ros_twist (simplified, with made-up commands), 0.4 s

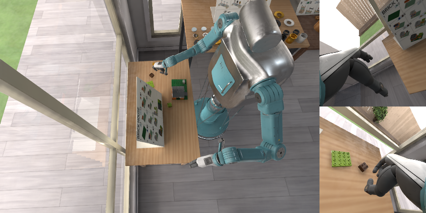R 445 -338 69, 0 0 -100, 71 -70 0, 12, tips 17 27 107, 17 66 108, 7 43 74. L 400 439 282, 0 0 -100, -100 0 0, 96, tips 15 12 123, 21 -106 124, 4 -106 125. Base. Camera 621 463 1332, -8 -37 -93, -97 26 -2

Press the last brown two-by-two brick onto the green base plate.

right_twist: {linear: {x: 0.099, y: -0.060, z: -0.076}, angular: {x: -0.01, y: 0.01, z: -0.39}}
right_gripper: {position: 0.013}
right_thumb: {thumb_x: 0.000, thumb_y: 0.000, thumb_z: 0.000}
right_index: {index_x: 0.000, index_y: 0.000, index_z: 0.000}
right_middle: {middle_x: 0.000, middle_y: 0.000, middle_z: 0.000}
left_twist: {linear: {x: 0.000, y: 0.000, z: 0.000}, angular: {x: 0.00, y: 0.00, z: 0.00}}
left_gripper: {position: 0.096}
left_thumb: {thumb_x: 0.000, thumb_y: 0.000, thumb_z: 0.000}
left_index: {index_x: 0.000, index_y: 0.000, index_z: 0.000}
left_middle: {middle_x: 0.000, middle_y: 0.000, middle_z: 0.000}
cmd_vel: {linear: {x: 0.000, y: 0.000}, angular: {z: 0.000}}
